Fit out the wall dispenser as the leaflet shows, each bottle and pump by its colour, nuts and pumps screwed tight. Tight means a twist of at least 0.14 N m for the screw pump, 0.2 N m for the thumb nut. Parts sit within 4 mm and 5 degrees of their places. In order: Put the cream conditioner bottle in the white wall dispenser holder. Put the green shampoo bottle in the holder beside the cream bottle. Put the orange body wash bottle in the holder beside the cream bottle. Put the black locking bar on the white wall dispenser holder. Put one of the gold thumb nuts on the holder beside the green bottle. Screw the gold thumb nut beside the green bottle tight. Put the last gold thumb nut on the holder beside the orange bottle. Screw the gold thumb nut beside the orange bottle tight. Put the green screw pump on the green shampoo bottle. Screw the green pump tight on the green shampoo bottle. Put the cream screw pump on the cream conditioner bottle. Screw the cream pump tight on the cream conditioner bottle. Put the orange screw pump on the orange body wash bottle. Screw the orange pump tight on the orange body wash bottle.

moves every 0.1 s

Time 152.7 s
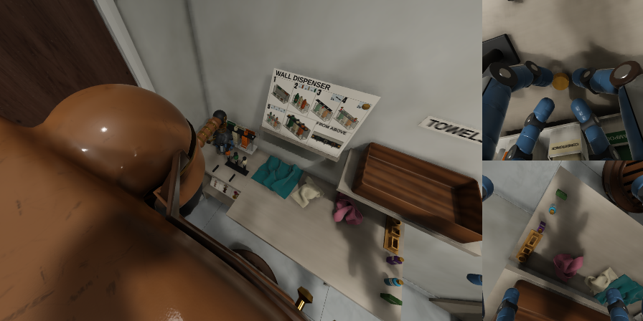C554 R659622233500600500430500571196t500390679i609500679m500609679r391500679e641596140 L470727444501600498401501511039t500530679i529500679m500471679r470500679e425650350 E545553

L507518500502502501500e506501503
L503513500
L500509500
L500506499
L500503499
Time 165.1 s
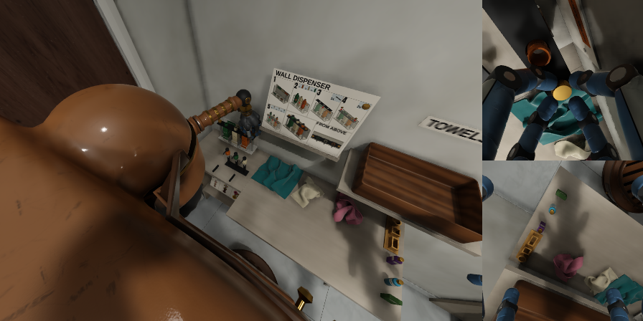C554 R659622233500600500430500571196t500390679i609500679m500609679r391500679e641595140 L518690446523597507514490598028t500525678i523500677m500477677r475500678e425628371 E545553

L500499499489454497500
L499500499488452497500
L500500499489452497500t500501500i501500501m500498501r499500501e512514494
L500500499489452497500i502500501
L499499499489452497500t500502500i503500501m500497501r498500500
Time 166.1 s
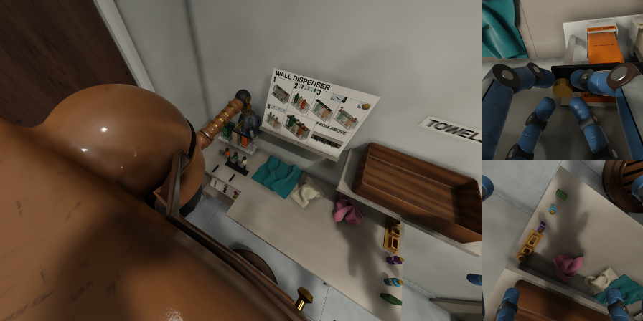C554 R659623233500600500430500571196t500390679i609500679m500609679r391500679e641596140 L518690445523597506404524484034t500527679i527500678m499473679r473500679e438645362 E545553

L499499499489453497500
L500499499489452497500e515509496
L499500500490457498500
L499499500492467498500
L499500499495477499500
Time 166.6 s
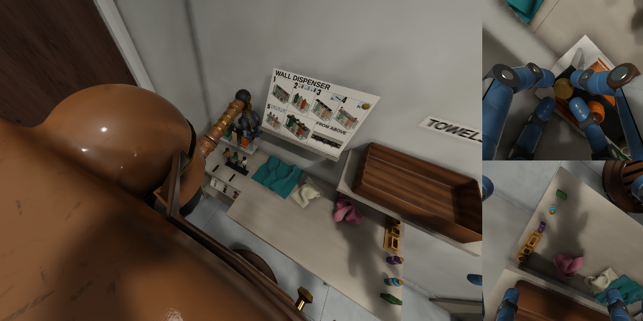C554 R659622233500600500430500571196t500390679i609500679m500609679r391500679e641595140 L518689446523597506449518416033t500527679i527500678m500474679r474499678e445650358 E545553

L500502499497485501500m500499500
L499502500498491502500r498501501
hold
L499500500
Lr497501501
Lr496501501
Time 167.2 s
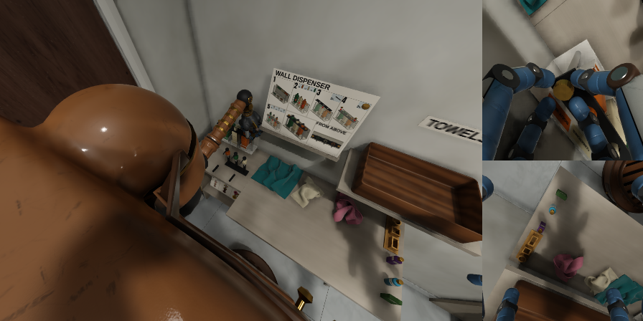C554 R659622233500600500430500571196t500390679i609500679m500609679r391500679e641596140 L518690445521598507463514408034t500527679i527500678m500473679r475500678e447651358 E545553

Lt500494500i496500500m500505500r503500501
L499500500499500500500
L499500500498500501500t500494500i495500500m500505500r504500501
L499500500498500501500t500498500i495500500m500505500r506500500
L499500500499504501500t500499499i495500500m500504500
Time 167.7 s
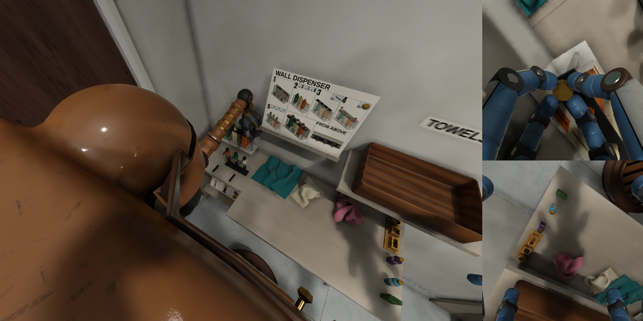C554 R659622233500600500430500571196t500390679i609500679m500609679r391500679e641596140 L518690445519598504462512408023t500522680i522500679m500479679r479500680e448650359 E545553

L499501500501511501500t500494497i495500497m500506497r506500497
L499501499504524501500t500489495i489500493m500511493r512500493e492493506
L499501499508539501500t500486493i483500490m501516490r517500489
L499500500510548501500i484501491
L499499500510551502500e486486510
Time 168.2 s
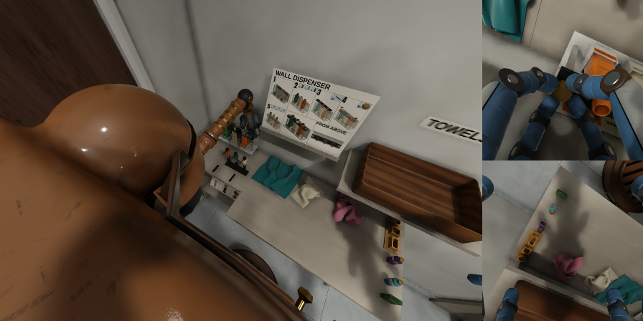C554 R659622233500600500430500571196t500390679i609500679m500609679r391500679e641595140 L518691445519598504414518452020t500519679i520499678m500480678r481500678e443646362 E545553

L500499500510551502500m501517490r515500491
L499499500510549501500
L499499500510549501500e488485509
L499499500510549501500i486502493r516500491
L499499500509548501500
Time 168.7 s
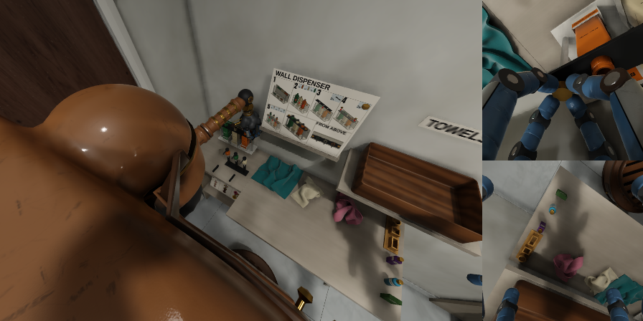C554 R659623233500600500430500571196t500390679i609500679m500609679r391500679e641596140 L518691445519598503412515545020t500519679i519499677m499480678r480500679e435639367 E545553

L499499500509548501500
L500499500510548501500i488503494r517499490e489484509
L500499500510548501500
L499499500510549501500
L499499500510549501500
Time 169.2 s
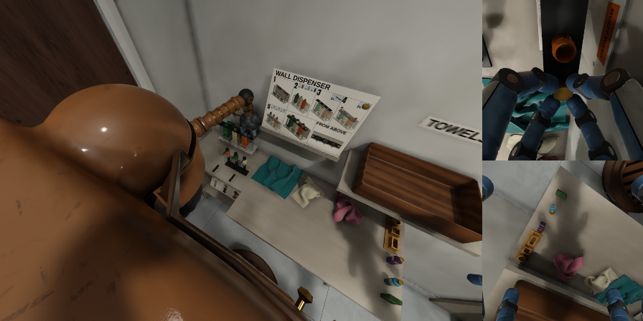C554 R659622233500600500430500571196t500390679i609500679m500609679r391500679e641596140 L518691445518598503485500599019t500520679i519500676m499481677r480500679e430630372 E545553

L499499500510547501500
L499499500508538500500i489502495m503515492r518499489e493487506
L499499500506528500500
L499499500503515499500
hold
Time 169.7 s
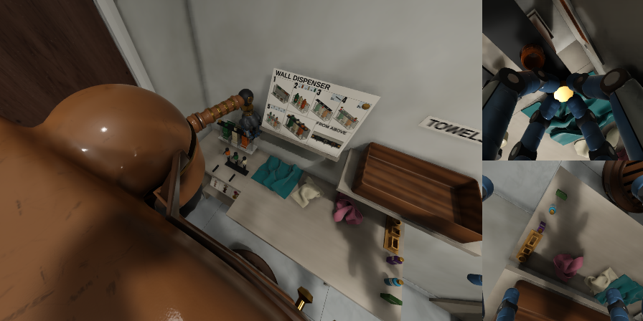C554 R659622233500600500430500571196t500390679i609500679m500609679r391500679e641595140 L518691445519598503538490592019t500520679i519500676m499481677r480501679e426624374 E545553

L500499500501500499500
hold
Lt500490494i492501496m502510495r514499492
L499498500501499498500t500497499i497500499m501504499r505500498
L499497500502499497500t500501500i501500500m500499500r499500500
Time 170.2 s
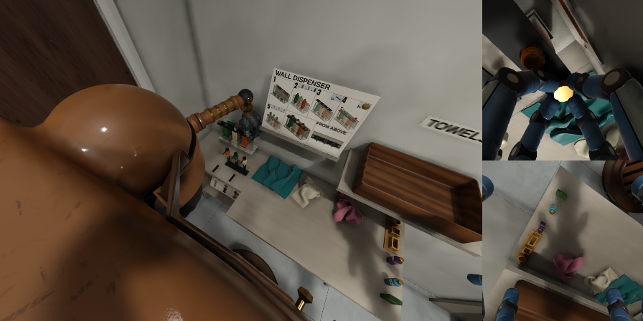C554 R659622233500600500430500571196t500390679i609500679m500609679r391500679e641595140 L518691445519598504538489592021t500521680i520500677m499481677r479501679e426624374 E545553

L499496500502499497500t500501500i501500500m500499500r499500500
L499497500501498497500t500502499i502500499m500499499r498500499
L499498499499489497500t500502499m500499499r498500499
L500499499496479497500t500506500i505500501m500496500r495500500
L500499499492466497500i505500502m501494500
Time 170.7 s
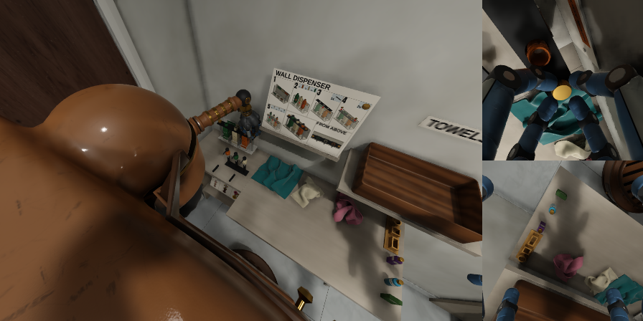C554 R659622233500600500430500571196t500390679i609500679m500609679r391500679e641595140 L518690445523597506515490598030t500526679i524500677m499476677r475501679e425628371 E545553

L500499499490456497500t500503500m501494501
L500500499489453497500m501497501r499499500e511513495
L499500499489452497500i501500501m500500501
L499499499488452497500i501500501
L500499499488452497500
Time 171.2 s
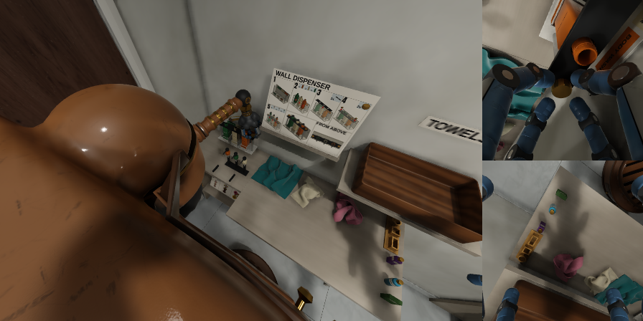C554 R659622233500600500430500571196t500390679i609500679m500609679r391500679e641596140 L518690445524597506431512571035t500527679i527500679m500473679r473500679e430637366 E545553

L499499499489452498500
L500500499489452497500e514512495
L500500500489452497500
L499499500489452497500
L500499499489453497500
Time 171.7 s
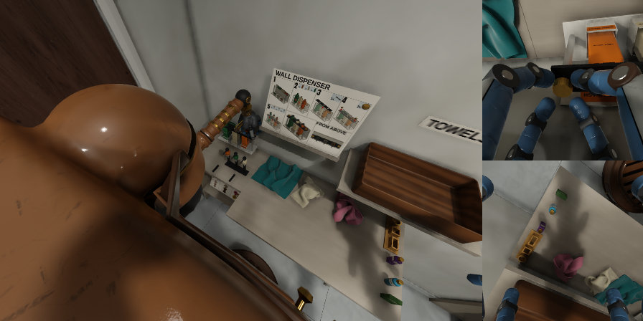C554 R659622233500600500430500571196t500390679i609500679m500609679r391500679e641595140 L518690445523597507404524484035t500527679i527500679m500473679r473500679e437645362 E545553

L499500499489453497500e515510495
L499500499488452497500
L499499499489453497500
L500500499491462498500
L499500500494473499500
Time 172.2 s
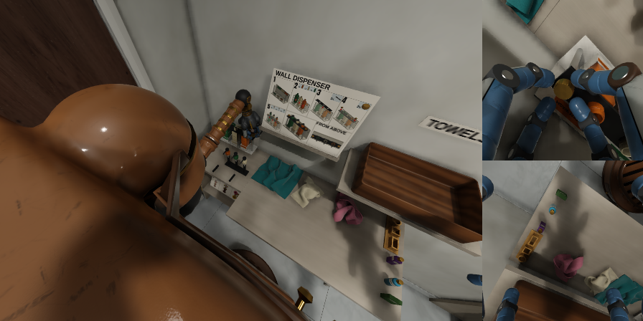C554 R659622233500600500430500571196t500390679i609500679m500609679r391500679e641595140 L518690445523597506449517416034t500527679i527500679m500474678r474499679e445651358 E545553

L499501500496481500500e505500501
L499502500497487501500m500498501r498501501
L499501500499494501500r498502501
Lr497502501
Lr496502501
hold
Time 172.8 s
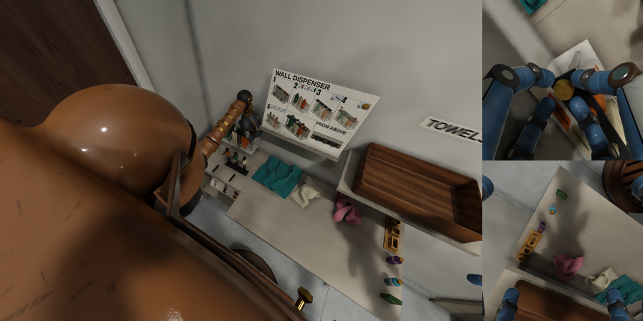C554 R659623233500600500430500571196t500390679i609500679m500609679r391500679e641596140 L518690445521598507463514408035t500527679i527500679m500473679r475501678e447651358 E545553

Lt500497500i497500500m500503500r500500501
L499500500499500500500t500495500i495500500m500505500r503499501
L499500500498500501500t500495500i495500500m500506500
L500500500498500501500t500495500i495500500m500506500r504500500
L500500500498501501500t500495500i495500500m500505500r505500500
L499500499500508501500t500496498i494500497m500506497r506500497
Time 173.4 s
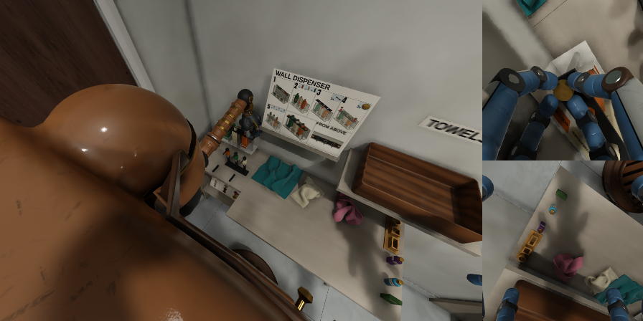C554 R659622233500600500430500571196t500390679i609500679m500609679r391500679e641596140 L518690445519598504462511408023t500522680i521500679m500479680r478500679e448650360 E545553

L499501499503517501500t500493495i489500493m500510493r510500494
L499501500506532501500t500490493i485501490m500516490r515500491
L499500500509545501500t500489494i485501491r515500491
L499499500510550501500t500490495e485487509
L498499500510550502500m501515492
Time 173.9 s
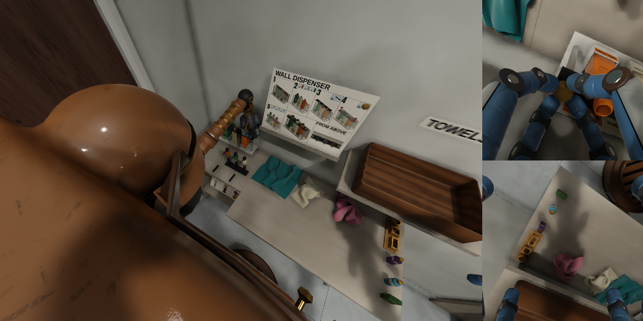C554 R659622233500600500430500571196t500390679i609500679m500609679r391500679e641596140 L518691445519598504414518452020t500520678i519499677m499481678r480500678e442646363 E545553

L498499500510550502500
L499499500510549501500e486486509
L499499500510549501500
L499499500510549501500i487502494m502516491
L499499501510548501500
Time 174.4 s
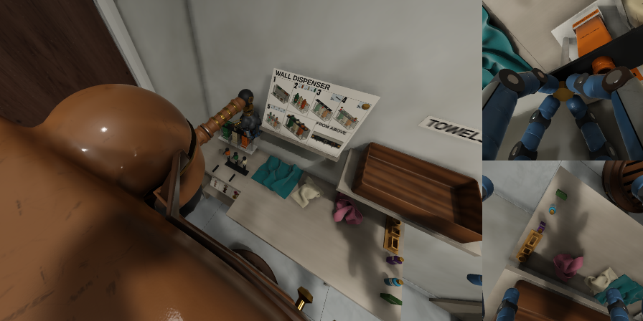C554 R659622233500600500430500571196t500390679i609500679m500609679r391500679e641596140 L518691445519598504412515545020t500520678i519499676m499480678r479500678e435638367 E545553

L499499501510548501500i488503494r516499491
L499499501510549501500e489482510
L499499500510549501500
L499499500510548501500
L500499501510548501500
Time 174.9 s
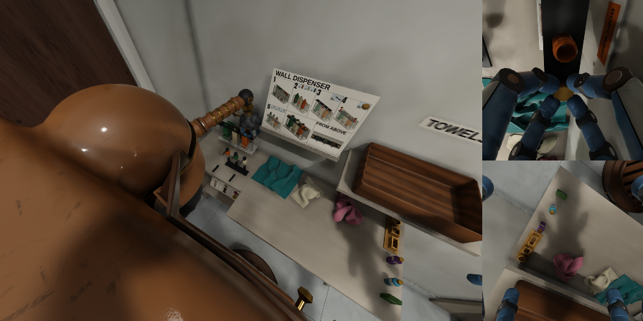C554 R659622233500600500430500571196t500390679i609500679m500609679r391500679e641596140 L518691445519598503485500599020t500521678i518500676m499481677r479500678e429630371 E545553

L500499501509543501500i489502495m502514492r517498490
L500499500507534500500
L500499500505522500500
hold
hold
